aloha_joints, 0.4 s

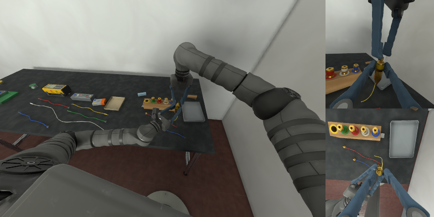R joints 88 1 -79 69 128 -123 -94, 561 77 213, 0 0 -100, 42 -91 0, 28. L joints 30 47 -67 124 -31 -50 -78, 553 81 164, 90 -43 -1, -43 -90 0, 24. Camera 97 24 628, 66 21 -72, 30 -95 0
[0.522, 0.818, -1.173, 2.162, -0.542, -0.874, -1.359, 0.19, 1.543, 0.011, -1.386, 1.200, 2.226, -2.154, -1.647, 0.23]

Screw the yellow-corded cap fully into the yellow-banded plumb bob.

[0.522, 0.819, -1.172, 2.163, -0.542, -0.874, -1.359, 0.00, 1.524, 0.013, -1.397, 1.205, 2.198, -2.128, -1.613, 0.00]
